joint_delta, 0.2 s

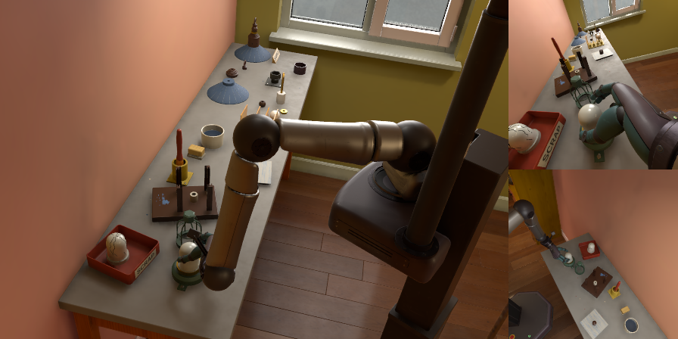R joints -50 83 10 83 94 -70 49, 468 280 96, 76 10 -64, 13 -99 0, 69, tips 15 5 125, 24 89 126, 7 89 126, -10 40 66, -22 40 59. Torso joints 918. Base. Camera -237 965 1134, 48 -64 -61, -76 -64 7

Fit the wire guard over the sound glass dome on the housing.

R550416538554536522386499t500504500i500498500m500498500r500500500l500500501 B500500500
